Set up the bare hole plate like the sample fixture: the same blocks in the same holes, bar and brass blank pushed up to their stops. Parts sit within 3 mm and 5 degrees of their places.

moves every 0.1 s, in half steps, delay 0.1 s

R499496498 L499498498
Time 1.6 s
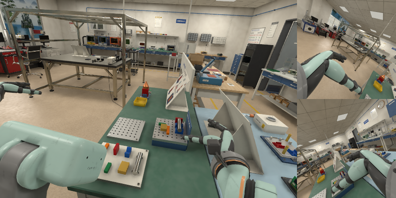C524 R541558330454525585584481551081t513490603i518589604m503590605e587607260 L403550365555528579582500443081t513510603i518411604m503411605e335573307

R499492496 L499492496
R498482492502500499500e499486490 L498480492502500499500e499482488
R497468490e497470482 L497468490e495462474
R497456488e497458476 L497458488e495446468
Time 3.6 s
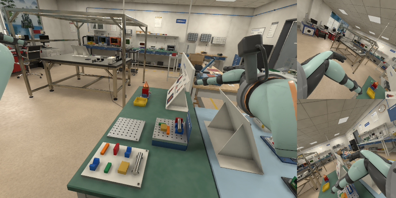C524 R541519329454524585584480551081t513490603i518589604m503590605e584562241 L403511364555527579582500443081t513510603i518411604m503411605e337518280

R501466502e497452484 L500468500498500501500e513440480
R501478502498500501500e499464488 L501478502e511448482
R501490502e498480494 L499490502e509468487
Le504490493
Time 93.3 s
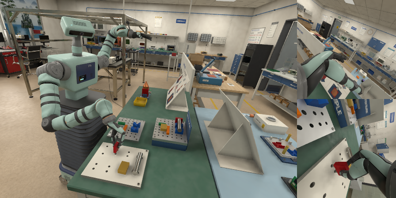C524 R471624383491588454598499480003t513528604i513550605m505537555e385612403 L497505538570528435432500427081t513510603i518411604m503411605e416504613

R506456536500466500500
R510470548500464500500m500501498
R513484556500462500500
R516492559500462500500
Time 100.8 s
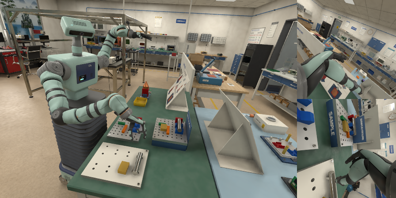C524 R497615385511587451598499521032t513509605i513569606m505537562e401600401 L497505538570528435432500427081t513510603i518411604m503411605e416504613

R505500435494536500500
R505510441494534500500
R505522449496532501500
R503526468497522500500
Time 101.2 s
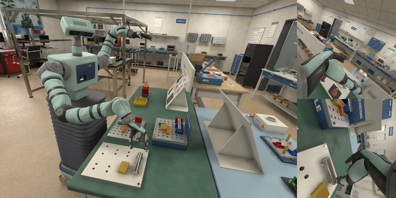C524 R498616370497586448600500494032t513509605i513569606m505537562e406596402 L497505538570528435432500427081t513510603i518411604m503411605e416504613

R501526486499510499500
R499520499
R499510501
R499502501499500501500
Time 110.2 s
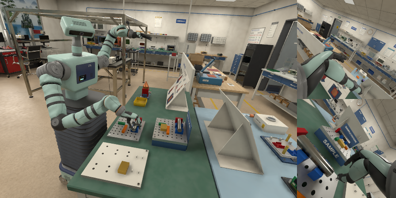C524 R492622414531594483594467489019t513517604i513561606m506536563e390616410 L497505538570528435432500427081t513510603i518411604m503411605e416504613

R501504521
R501498518
R499498514
R500498508t501501500
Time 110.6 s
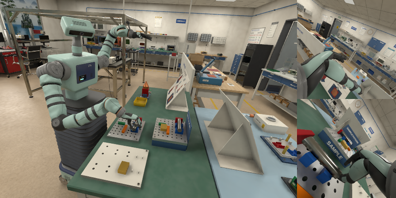C524 R493624418532593485593466488019t512517604i513561606m506536563e389618413 L497505538570528435432500427081t513510603i518411604m503411605e416504613

Rt502501500
hold
hold
R497494497t503497500i500503500
R496490493501500499500t503490500i500509500
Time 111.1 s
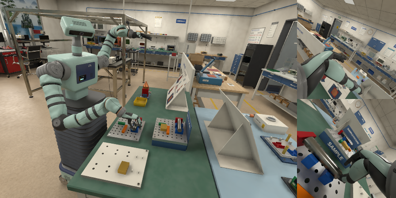C524 R493624419532593485593466489019t511518604i513561606m506536563e390618413 L497505538570528435432500427081t513510603i518411604m503411605e416504613

R496484493t503485500i500512500
R497476494t501488500
R498464489500500503500t499495500
R495456477497502506500
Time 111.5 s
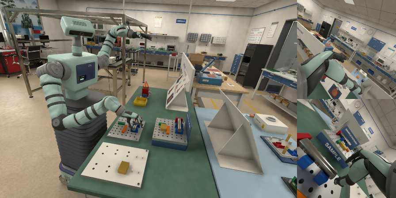C524 R493621417532593486593466488038t514504605i513573606m506536563e390617412 L497505538570528435432500427081t513510603i518411604m503411605e416504613

R493460454491504508500t499502500
R491472432487504512500
R488484416484506515500
R486494409481508518500
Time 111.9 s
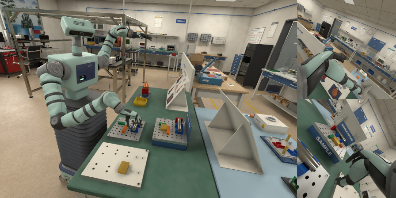C524 R491614405525594478595472488037t513506604i513573606m506536563e392612407 L497506538570528435432500427081t513510603i518411604m503411605e416504613

R487496406482508519500
R487496406482508519500
R488496408481508518500
R486498409484506518500
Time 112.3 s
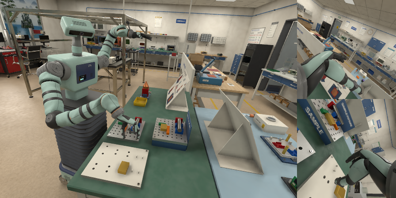C524 R488614384509593464598485485037t513506604i513573606m506536563e393605400 L497505538570528435432500427081t513510603i518411604m503411605e416504613

R486500412484506518500
R487504419482506516500
R491514435485506514500
R495526453488506511500
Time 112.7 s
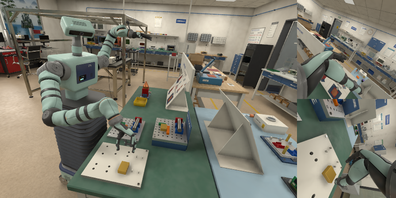C524 R485615365495588454598496482037t513506604i513573606m506536563e394598395 L497505538570528435432500427081t513510603i518411604m503411605e416504613

R495528474493504507500
R497526491
R497518500
R496508501
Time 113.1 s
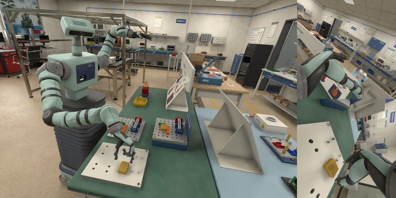C524 R484622359490586450598500480037t513506604i513573606m506536563e394597395 L497505538570528435432500427081t513510603i518411604m503411605e416504613

R499502501
hold
R499496501
hold
hold
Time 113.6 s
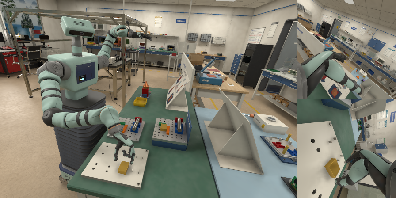C524 R484623359490586450598500480037t513506604i513573606m506536563e394598395 L497505538570528435432500427081t513510603i518411604m503411605e416504613

hold
hold
hold
R500496503
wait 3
R499506501t500504500i500496500
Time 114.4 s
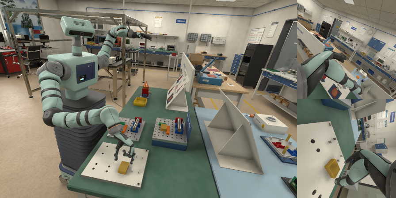C524 R484622359490586450598500480037t513506604i513573606m506536563e394598395 L497505538570528435432500427081t513510603i518411604m503411605e416504613

R499514501499498501500
R499520501t500504500i500496500
R499524501t500504500i500496500
R499524501t500504500i500496500
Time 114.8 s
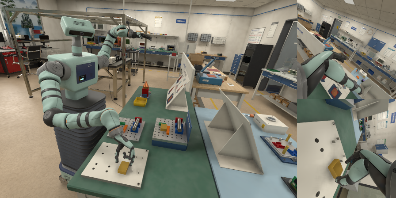C524 R484627359490586450598500481031t513510604i513569606m506536563e394599396 L497505538570528435432500427081t513510603i518411604m503411605e416504613

R499520501t500504500i500495500
R499512501t500504500i500495500
R499506501t499504500i499494500
R497502503t499504500i499494500
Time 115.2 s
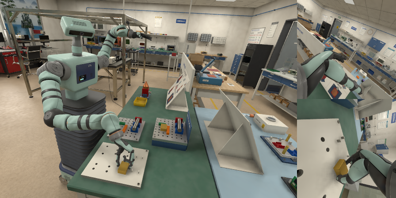C524 R484631359490586450598500481023t513514605i513563606m506536563e394600397 L497505538570528435432500427081t513510603i518411604m503411605e416504613

Rt500504500i500494500
R497498500t500502500i501495499
Rt501507499i502490498m500500498
Rt501512497i502486496m500500497
Rt502513497i502486496
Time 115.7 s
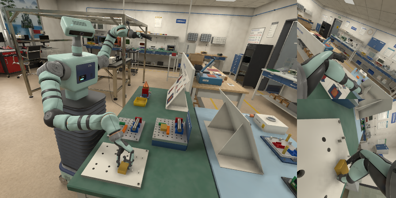C524 R484631360490586450598500481020t513516605i513561606m506536562e394601397 L497505538570528435432500427081t513510603i518411604m503411605e416504613

R499496501t502514497i502485496m500500497
R499490501t501514497m500500497
R499484501
R499474501m500500497
R497466506
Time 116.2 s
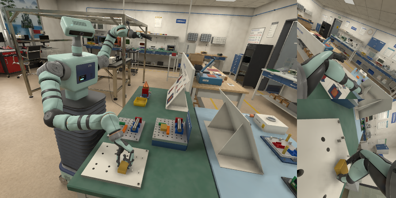C524 R484630359490586450598500481019t513516604i513560605m506537557e394600397 L497505538570528435432500427081t513510603i518411604m503411605e416504613

R494452514
R490446528m500500498
R482460555
R476476580500498500500e486520508
